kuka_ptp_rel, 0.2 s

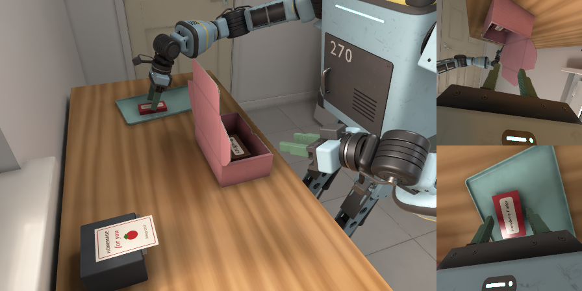R joints 73 47 -64 74 61 -68 26, 609 -379 897, 35 0 -94, -1 -100 0, 69. L joints 17 36 6 127 91 -72 141, 396 198 1058, 35 -86 -37, 93 37 2, 39. Torso joints 494. Base. Camera 727 626 1434, -28 -75 -60, -94 35 1

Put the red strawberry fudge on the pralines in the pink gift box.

R: PTP_REL {A1 -0.63, A2 -0.34, A3 -0.06, A4 -0.80, A5 -0.24, A6 0.89, A7 -0.29}
L: PTP_REL {A1 0.03, A2 -0.01, A3 -0.05, A4 0.00, A5 -0.04, A6 0.01, A7 0.03}
